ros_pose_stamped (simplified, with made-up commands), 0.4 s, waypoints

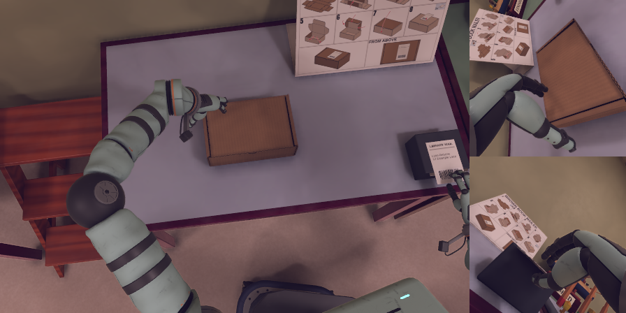R 507 -327 79, 80 18 -58, 56 12 82, 27, tips 13 20 105, 18 59 105, 3 59 105. L 603 312 138, -1 16 -99, -58 80 14, 81, tips 13 9 104, 17 -88 105, 4 -88 105. Base. Camera 200 168 1084, 30 6 -95, 10 -99 -3
right_pose: {position: {x: 0.5071, y: -0.3269, z: 0.0794}, orientation: {x: 0.555, y: 0.693, z: 0.360, w: 0.287}}
right_gripper: {position: 0.0267}
right_thumb: {thumb_x: 0.0128, thumb_y: 0.0198, thumb_z: 0.1047}
right_index: {index_x: 0.0177, index_y: 0.0590, index_z: 0.1048}
right_middle: {middle_x: 0.0035, middle_y: 0.0592, middle_z: 0.1049}
left_pose: {position: {x: 0.6033, y: 0.3117, z: 0.1377}, orientation: {x: -0.304, y: 0.949, z: 0.080, w: 0.021}}
left_gripper: {position: 0.0806}
left_thumb: {thumb_x: 0.0129, thumb_y: 0.0090, thumb_z: 0.1036}
left_index: {index_x: 0.0174, index_y: -0.0879, index_z: 0.1046}
left_middle: {middle_x: 0.0038, middle_y: -0.0878, middle_z: 0.1054}
base: {forward: 0.0000, left: 0.0000, turn_left: 0.000}

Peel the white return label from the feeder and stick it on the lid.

right_pose: {position: {x: 0.5074, y: -0.3271, z: 0.0796}, orientation: {x: 0.556, y: 0.692, z: 0.359, w: 0.287}}
right_gripper: {position: 0.0150}
right_thumb: {thumb_x: 0.0129, thumb_y: 0.0261, thumb_z: 0.1047}
right_index: {index_x: 0.0177, index_y: 0.0536, index_z: 0.1053}
right_middle: {middle_x: 0.0035, middle_y: 0.0529, middle_z: 0.1054}
left_pose: {position: {x: 0.6034, y: 0.3118, z: 0.1377}, orientation: {x: -0.304, y: 0.949, z: 0.080, w: 0.021}}
left_index: {index_x: 0.0182, index_y: -0.0883, index_z: 0.1043}
left_middle: {middle_x: 0.0039, middle_y: -0.0880, middle_z: 0.1054}
base: {forward: -0.0001, left: -0.0001, turn_left: 0.000}
